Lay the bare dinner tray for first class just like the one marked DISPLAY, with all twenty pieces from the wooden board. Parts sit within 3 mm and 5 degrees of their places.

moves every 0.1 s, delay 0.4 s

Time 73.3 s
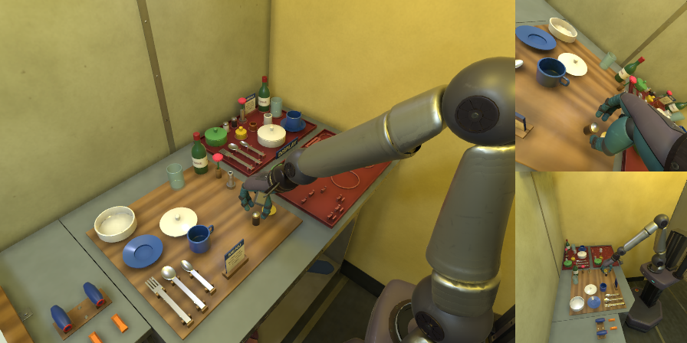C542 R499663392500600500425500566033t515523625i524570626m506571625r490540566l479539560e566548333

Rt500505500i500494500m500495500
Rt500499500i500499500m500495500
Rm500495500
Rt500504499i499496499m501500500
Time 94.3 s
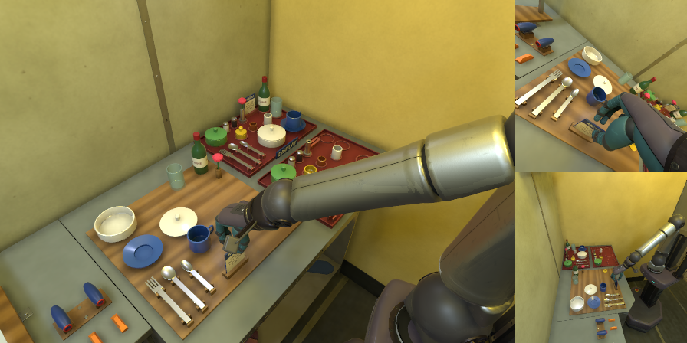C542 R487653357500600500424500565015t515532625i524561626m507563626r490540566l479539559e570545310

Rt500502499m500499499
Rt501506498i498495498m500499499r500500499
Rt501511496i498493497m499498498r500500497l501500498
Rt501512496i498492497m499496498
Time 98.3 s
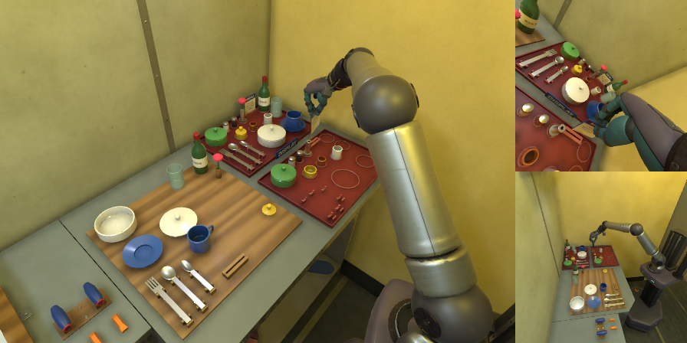C542 R546642477510598517424496565000t515539624i525551625m506554625r490543555l478542551e551571368

R500503499
hold
hold
hold
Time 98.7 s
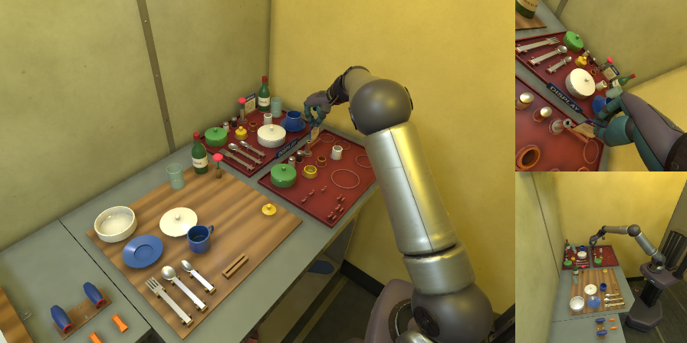C542 R547651478510598518424496565000t515539624i525551625m506554625r490543555l478542551e551573371

hold
hold
R500498498
R500498497
Rt503511496i497493498m500494497
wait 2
R500499499500503501500
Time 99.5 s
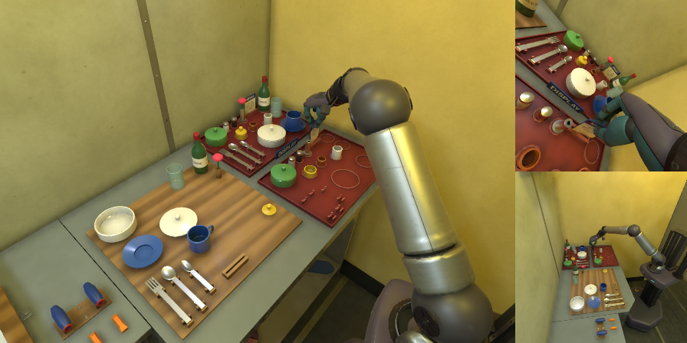C542 R546652478510598518424496565000t515539624i525551625m506554625r490543555l478542551e551573371

R500498499500506501500
R500498500500509502500
R500498500500509502500
R500500500
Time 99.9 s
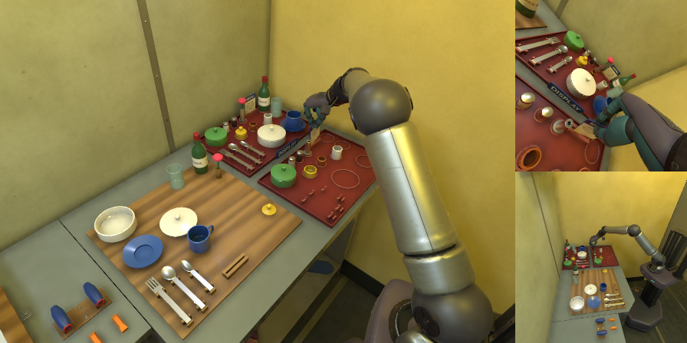C542 R546651478510598518424496565000t515538624i524551626m507553624r490543555l478542551e551573371

R500501500500504501500
R500501499
hold
R500500498500500500500
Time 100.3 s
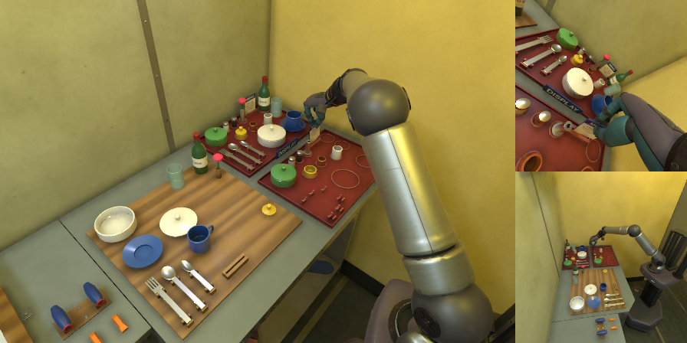C542 R546651478510598517430494571000t515538624i524551626m507553624r490543555l478542551e550573370

R501499499
hold
R501499499
hold
R500499499499500502500
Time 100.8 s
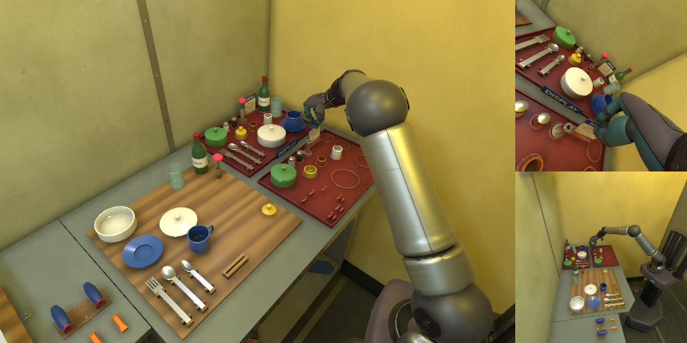C542 R546652478510598517432494573000t515538624i524551626m507553624r490543555l478542551e549573369

R501499500498499503500
R501499500498499503500t502512496i498494498m499495497
hold
hold
hold
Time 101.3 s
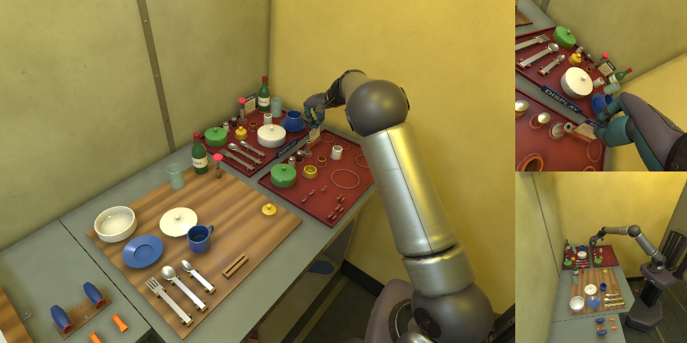C542 R546652478509598517432494573000t515538624i524551626m507553624r490543555l478542551e550573370

R501498499499499501500
R501498499498499502500
R501499499498499502500
R501499499
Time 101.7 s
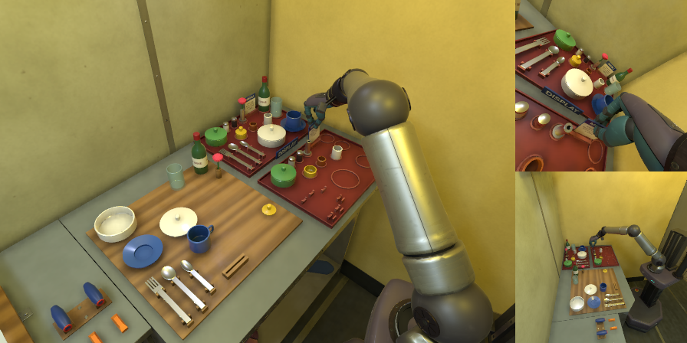C542 R546652478507599515431494572000t515538624i523551626m506553624r490543555l478542551e551573371

hold
hold
hold
R500502499
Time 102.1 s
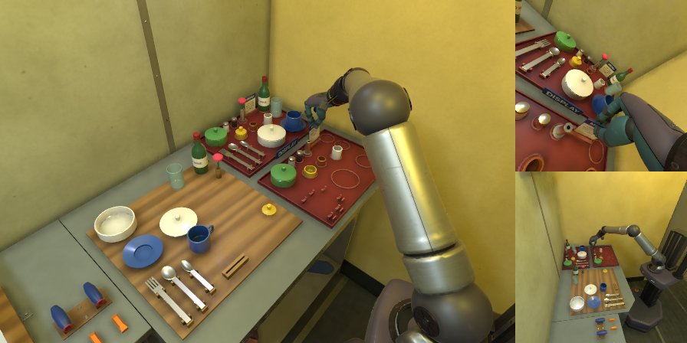C542 R546652478505599513431494572000t515538624i523551626m506553624r490543555l478542551e552574372

R499504500499500500500
R499504500
hold
hold
hold
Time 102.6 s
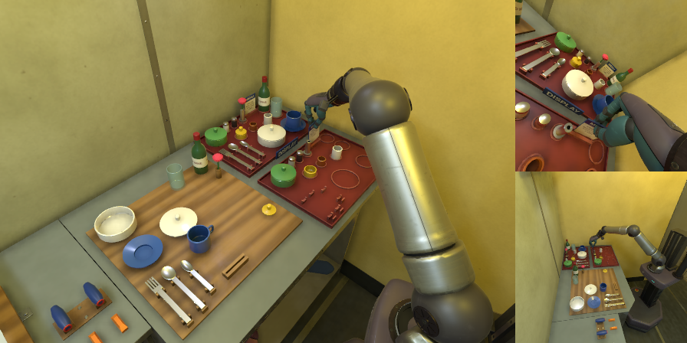C542 R546652478505599513431494572000t515538624i523551626m506553624r490543555l478542551e552574372

R502501499499499502500
R504503500496499504500
R507507504492499508500
R509509508489500511500
R508509507490500510500
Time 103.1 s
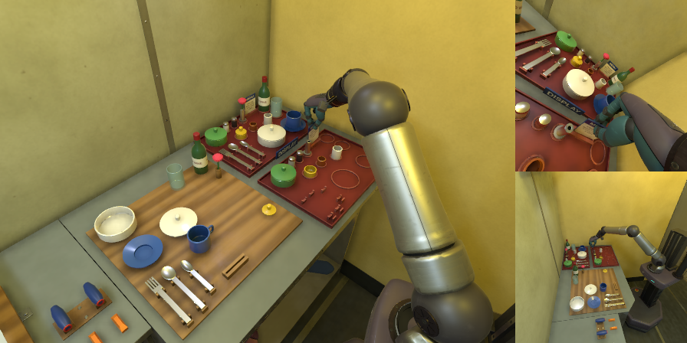C542 R546653479505599512431495572000t515538624i523551626m506553624r490543555l478542551e552575373

R506507505
hold
R501500499499500501500t501511496i499495498
hold
